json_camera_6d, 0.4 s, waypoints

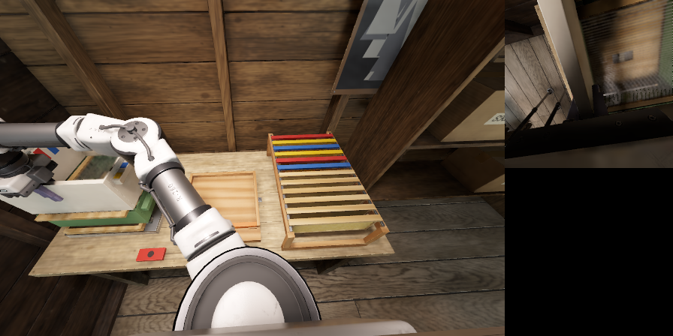R -587 81 511, 0 65 76, -5 -75 65, 14. Base. Camera 731, 0 -66 -76
{"arm": {"position": [-0.587, 0.081, 0.511], "rotation": [-0.999, 0.037, -0.029, -0.047, -0.755, 0.654], "gripper": 0.014}, "base": [0.000, 0.000, 0.000]}

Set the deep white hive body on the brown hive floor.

{"arm": {"position": [-0.583, 0.057, 0.483], "rotation": [-0.999, 0.037, -0.029, -0.047, -0.756, 0.653], "gripper": 0.000}, "base": [0.000, 0.000, 0.000]}
